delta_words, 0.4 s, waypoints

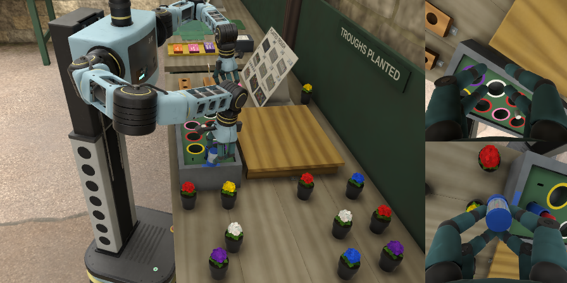R 35 684 872, -12 99 5, -37 -9 92, 23, tips 19 -17 130, 19 22 131, -19 5 130, -19 -5 130. L 70 668 1305, 4 100 1, 66 -2 -75, 24, tips 18 20 131, 19 -20 131, -19 -20 131, -19 20 131. Base. Camera 862, 1 59 81, 100 -2 0

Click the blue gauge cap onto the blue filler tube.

R left 6 up 32 away 90 tipaway 2 tipleft 4 close 15t500514495i500478491m500481489r500519489 L down 10 away 120 ccw 12 tipright 1 close 1t500500500i500500500m500500500r500500500 B500500500
